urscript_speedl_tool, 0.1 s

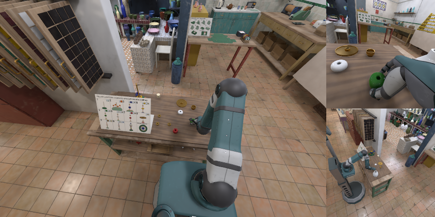R 262 807 495, -34 87 37, 73 0 68, 31, tips 15 15 124, 15 78 126, 6 43 74. Base. Head 7 52. Camera 847, 0 79 62, 100 0 0

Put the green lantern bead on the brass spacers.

speedl(in_tool([0.000, 0.000, 0.000, 0.00, 0.00, 0.00]), a=5)
rq_move(220)
set_thumb([-0.001, 0.048, -0.009])
set_index([-0.001, -0.056, -0.008])
set_middle([0.000, 0.000, 0.000])
set_base([0.000, 0.000, 0.00])
set_head([0.00, 0.00])
